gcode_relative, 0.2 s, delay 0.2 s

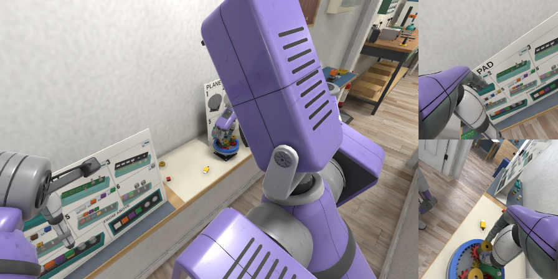R 445 -312 979, -1 -1 -100, 8 100 -1, 9, tips 13 30 124, 15 64 126, 6 44 69, -10 40 60. L 391 308 1173, 0 0 -100, -100 0 0, 96, tips 15 12 123, 21 -106 124, 4 -106 125, -13 -107 122. Base. Camera 33 302 1544, 50 -62 -61, -76 -65 3

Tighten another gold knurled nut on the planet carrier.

T1 G91 G1 X-0.1 Y0.7 Z-0.1 A0.3 B-0.1 C-19.8 S0.0
T1 M100 (middle) 0.0 0.0 -1.3
T1 M100 (ring) 0.0 0.2 -1.7
